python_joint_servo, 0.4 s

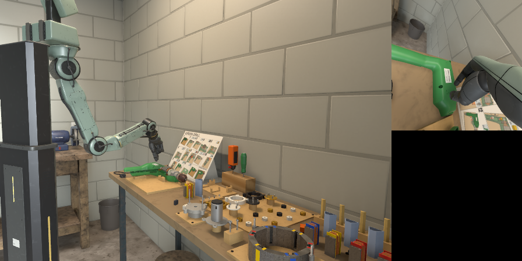R joints 22 15 98 20 -79 -46, 641 -141 90, 9 -15 -98, 92 39 2, 8, tips 19 37 148, 21 76 150, 8 52 89, -13 49 80. Torso joints 755. Base. Camera -816 -1155 431, 89 44 -9, 45 -89 1
arm.servo_j([0.377, 0.256, 1.712, 0.351, -1.373, -0.800])
arm.gripper.move(0.008)
arm.move_thumb(0.019, 0.037, 0.148)
arm.move_index(0.021, 0.076, 0.150)
arm.move_middle(0.008, 0.052, 0.089)
arm.move_ring(-0.013, 0.049, 0.080)
torso.move(0.755)
base.move(0.000, 0.000, 0.000)

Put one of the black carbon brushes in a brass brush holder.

arm.servo_j([0.255, 0.388, 1.505, 0.105, -1.198, -0.432])
arm.move_thumb(0.019, 0.037, 0.149)
arm.move_index(0.020, 0.075, 0.150)
arm.move_middle(0.008, 0.053, 0.089)
arm.move_ring(-0.013, 0.048, 0.080)
